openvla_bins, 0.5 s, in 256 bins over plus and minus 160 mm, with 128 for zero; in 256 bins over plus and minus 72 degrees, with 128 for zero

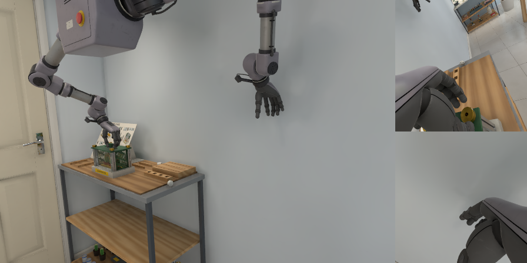R 277 -71 1036, 4 99 14, 66 -13 74, 96, tips 15 -12 123, 26 105 124, 5 106 125, -16 106 122, -40 102 103. L -484 78 1402, 3 99 14, -93 -3 36, 32, tips 15 -23 124, 23 -71 125, 5 -70 125, -12 -41 60, -27 -39 54. Base. Camera 453, -4 -99 -14

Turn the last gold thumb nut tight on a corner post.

128 128 128 128 128 128 255 128 128 128 128 128 128 128 128 128 128 128 128 128 128 128 129 128 128 125 47 117 88 128 128 128 128 128 128 128 128 128 128 129 131 128 129 131 128 128 128
